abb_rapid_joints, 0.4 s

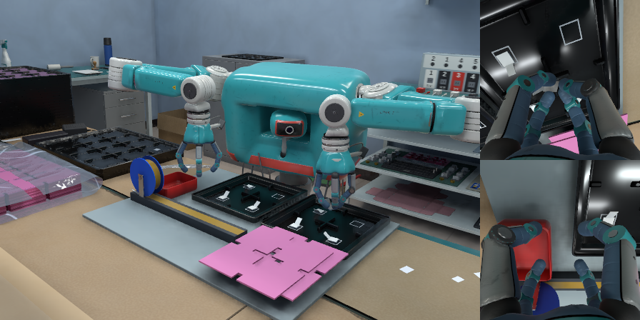R joints 96 50 -74 119 98 -87 53, 384 -118 830, -1 0 -100, 82 58 -1, 59, tips 0 -37 123, 37 0 123, 0 36 123, -36 0 123. L joints 80 72 -63 130 92 -95 2, 382 265 818, 4 10 -99, -29 95 9, 13, tips 0 7 122, 16 0 124, 0 -19 125, -7 0 123. Torso joints 273. Base. Camera 1293 535 1219, -82 -48 -31, -51 86 2
T_ROB_R: MoveAbsJ [96.3,50.2,-73.7,118.7,98.5,-87.3,53.3], vmax, fine, tool0;
T_ROB_R: g_MoveTo 59.4;
T_ROB_R: Set_thumb [0.0,-36.5,123.2];
T_ROB_R: Set_index [36.6,0.0,123.0];
T_ROB_R: Set_middle [0.0,36.3,122.9];
T_ROB_R: Set_ring [-36.4,0.0,123.0];
T_ROB_L: MoveAbsJ [80.2,72.1,-63.0,129.5,92.1,-95.0,2.1], vmax, fine, tool0;
T_ROB_L: g_MoveTo 12.7;
T_ROB_L: Set_thumb [0.0,7.3,122.4];
T_ROB_L: Set_index [15.7,0.0,124.2];
T_ROB_L: Set_middle [0.0,-18.8,124.5];
T_ROB_L: Set_ring [-6.6,0.0,123.0];
Set_torso [273.4];
Set_base [0.0,0.0,0.0];

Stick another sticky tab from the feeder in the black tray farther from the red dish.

T_ROB_R: g_MoveTo 59.7;
T_ROB_R: Set_thumb [0.0,-36.8,123.3];
T_ROB_R: Set_index [36.9,0.0,123.0];
T_ROB_R: Set_middle [0.0,36.6,122.9];
T_ROB_R: Set_ring [-36.8,0.0,123.1];
T_ROB_L: MoveAbsJ [75.5,81.4,-62.8,135.3,91.2,-92.8,16.2], vmax, fine, tool0;
T_ROB_L: g_MoveTo 0.0;
T_ROB_L: Set_thumb [0.0,4.1,120.8];
T_ROB_L: Set_index [8.2,0.0,121.1];
T_ROB_L: Set_middle [0.0,-9.7,120.5];
T_ROB_L: Set_ring [-2.6,0.0,121.0];
